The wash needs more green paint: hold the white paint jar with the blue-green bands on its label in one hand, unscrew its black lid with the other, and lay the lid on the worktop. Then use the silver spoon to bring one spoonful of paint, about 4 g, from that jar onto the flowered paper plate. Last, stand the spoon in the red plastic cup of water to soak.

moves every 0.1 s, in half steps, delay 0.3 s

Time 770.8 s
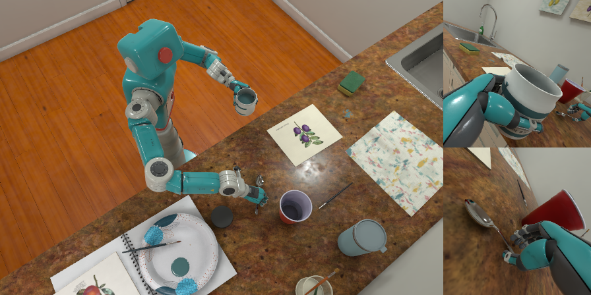C564 R528753329517599497597483485018t510517582i514544582m503545582r492545580l482546572e451713334 L518728407517519403401500483063t509508581i513431582m502433584r492432581l481431567e479752479

R497500503
R497504503
R497506503
R497504503
R497504503e510496502
R498506504
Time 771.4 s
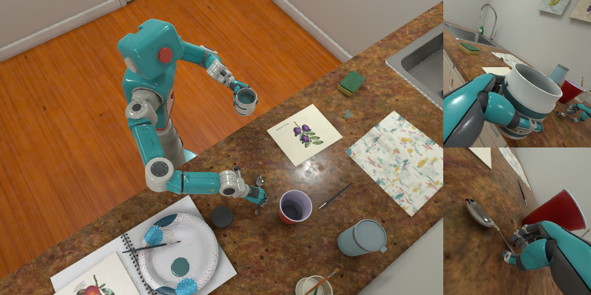C564 R528754329517599497597483485018t510517582i514544582m503545582r492545580l482546572e451713334 L518728407517519403401500483063t509508581i513431582m502433584r492432581l481431567e479752479

R498498504
Rt500500501
hold
Li500520503r500512502
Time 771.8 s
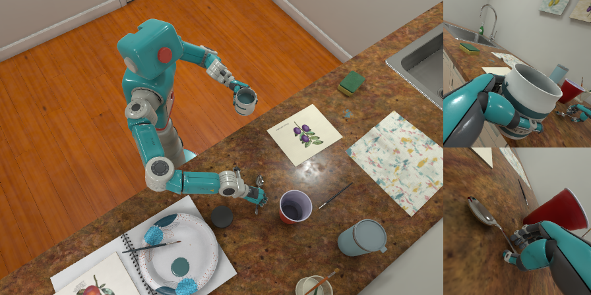C564 R528755329517598497597483485017t510518581i514544582m503545582r492545580l482546572e452713334 L518728407517519403401500483063t509508581i513431582m502433584r492432581l481431567e479752479

hold
hold
R496502501
R496504501
Rt500499500
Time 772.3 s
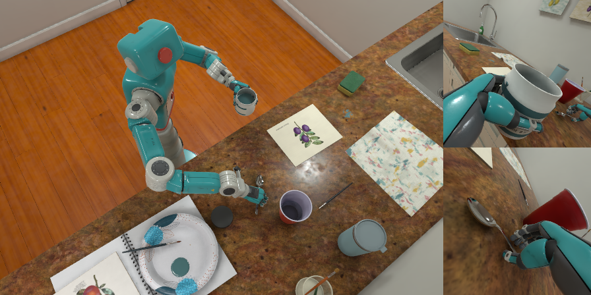C564 R528754329517599497597483485017t510518582i514544582m503545582r492545580l482546572e452713334 L518728407517519403401500483063t509507581i513431582m502433584r491432581l481431567e479752479

hold
Rt500504500i500496500m500496500r500495500l500495500
hold
Ri500496500m500496500r500495500l500495500
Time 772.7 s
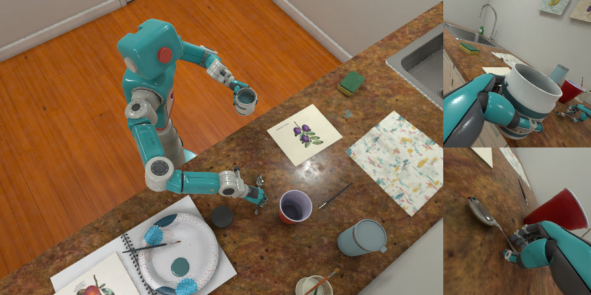C564 R528755329517599497597483485016t510519582i514544582m503545582r492545580l482546572e451713334 L518728408517519403401500483063t509507581i513431582m502433584r491432581l481431567e479752479

Rt500503499i500499500m500499500
Rt500508498i500496499m500498500
Rt500509497i500496499
hold
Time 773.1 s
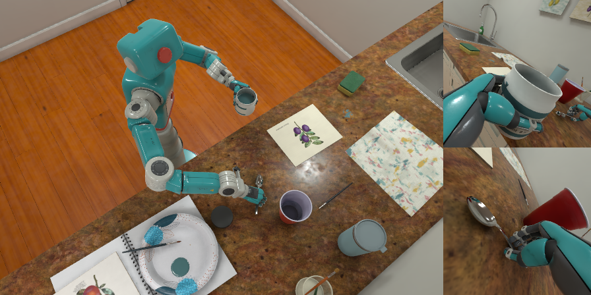C564 R528755329517599497597483485009t510522582i514540583m503541582r492540580l482541572e451713334 L518728407517519403401500483063t509507581i513431582m502433584r491432581l481431567e479752479

Ri500496498m500498499r500496500l500496500
R497498503i500497499r500499500l500498500
Rr500501500l500501500
Rr500497500l500498500
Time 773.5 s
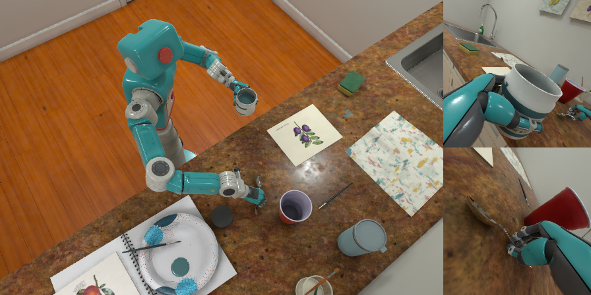C564 R528755329517599497597483485000t510529580i514537582m503539582r492539580l482540572e451713334 L518728407517519403401500483063t509507581i513431582m502433584r491432581l481431567e479752479

Rt500497502i500499501m500497501r500495500l500495500 Lt501454496r502513501
hold
Rt500499502i500498501m500497501
Rt500501501i500496500m500495500
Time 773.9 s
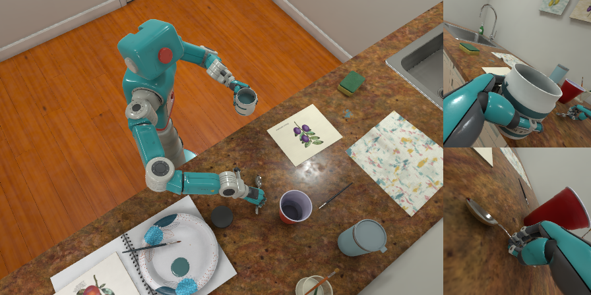C564 R528755329517599497597483485000t510529580i514536582m503538582r492537581l482538573e451713334 L518728407517519403401500483063t509507581i513431582m502433584r491432581l481431567e479752479

Rt500502501r500499500
Rt500502499m500499499r500498500l500499500
Rt501507497i499494498m500499499r500496500l501497500
Ri499494497
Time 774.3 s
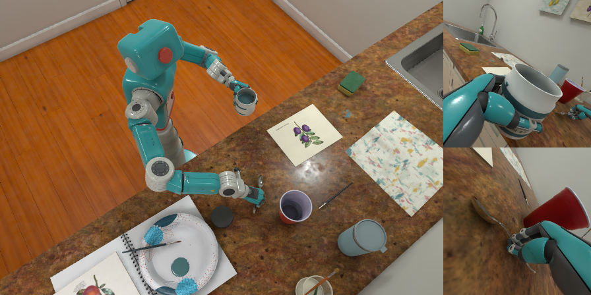C564 R528755329517599497597483485000t510528582i514535583m503534583r492533581l482534572e451713334 L518728407517519403401500483063t509508581i513431582m502433584r492432581l481431567e479752479

R497498503t501508497i499493497m500497499r500497499
R497496503500500497500
R497496503499502493500i499494498
R495498504497502484500
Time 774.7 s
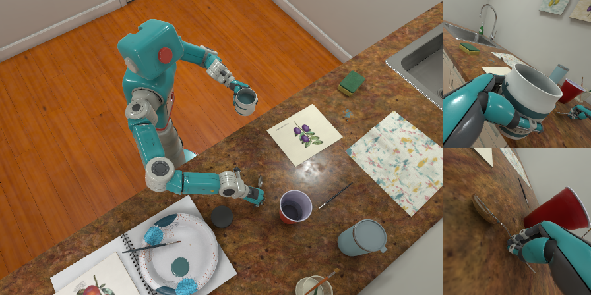C564 R528755329517599497597483485000t510529581i514534583m502533582r492530581l482531573e451713334 L518728407517519403401500483063t509508581i513431582m502433584r492432581l481431567e479752479

R494498505495502473500
R493496504494504466500
R493496504494506463500
R494496505493506461500
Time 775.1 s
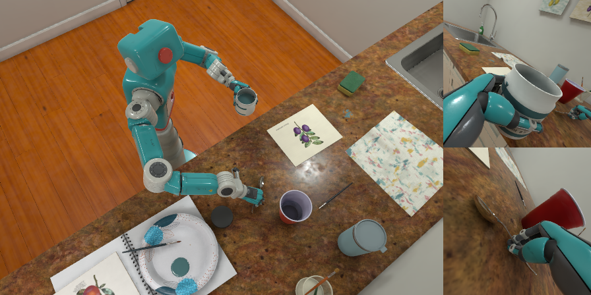C564 R528755329525597496595475485000t510529581i514534583m502532582r492529580l482531573e450713333 L518728407517519403401500483063t509508581i513431582m502433584r492432581l481431567e479752479

R494494505491506463500
R495494504491508463500
R495492504493508461500
R495486504494506460500
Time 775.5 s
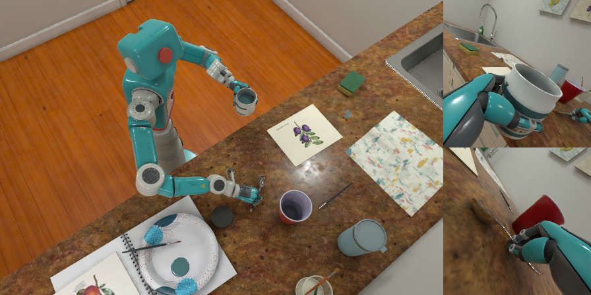C564 R528754329550586490584449483000t510529581i514534583m502532582r492529580l482531573e444718332 L518728407517519403401500483063t509508581i513431582m502433584r492432581l481431567e479752479

R494476502496506459500
R495466504497504460500
R497458503498504462500
R497454503501504465500t501504498i500496498m501499499
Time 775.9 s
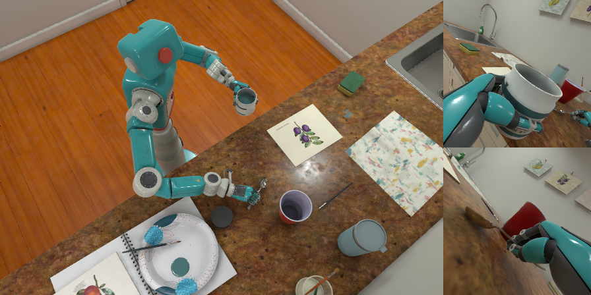C564 R527752329571568483566427482000t509530581i514534583m502532582r492529580l482531573e440724332 L518728407517519403401500483063t509508581i513431582m502433584r492432581l481431567e479752479

R495452504501504467500t501503499m501499500
R495450504499502472500i500496499
R497456503500502479500t501504499
R497468503500502484500
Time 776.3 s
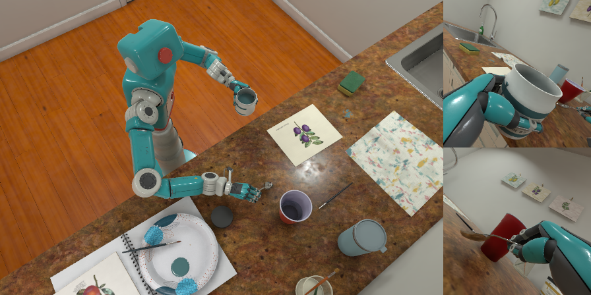C564 R527743329586547480544412480000t509529581i514534583m503533582r492529580l483531572e439726332 L518728407517519403401500483063t509508581i513431582m502433584r492432581l481431567e479752479

hold
R497494503500500497500
hold
Rt501505498
